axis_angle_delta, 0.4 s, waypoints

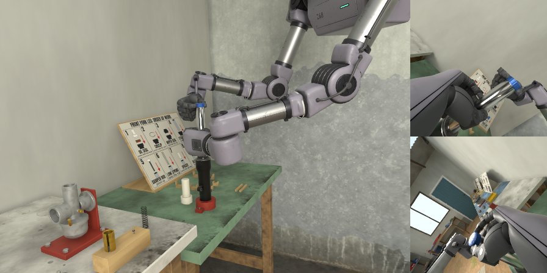R 504 -78 342, -36 93 -10, 92 34 -18, 10, tips 13 30 123, 22 67 125, 5 44 69, -11 40 61, -27 38 55. L 507 -65 261, -37 -93 0, -93 37 0, 23, tips 15 -27 124, 22 -65 125, 5 -65 126, -12 -43 56, -28 -40 50. Base. Camera 680 867 415, -19 -96 -18, -98 21 -6

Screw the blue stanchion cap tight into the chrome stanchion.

right position: -0.1 0.0 -0.2; rotation: 0.02 -0.01 -1.00 18.2; gripper: 0.0; thumb: 0.9 4.8 -2.8; index: -0.4 -5.0 -3.4; middle: 0.0 0.0 -0.5; ring: 0.0 0.1 -0.3; little: 0.0 0.1 -0.3
left position: -0.1 0.0 0.0; rotation: 0.13 0.52 -0.84 0.1; gripper: 0.8; thumb: 0.6 -3.9 -1.8; index: -0.2 2.0 -0.8; middle: 0.0 2.1 -1.0; ring: 0.0 0.0 0.0; little: 0.0 0.0 0.0
base: 0.0 0.0 0.0
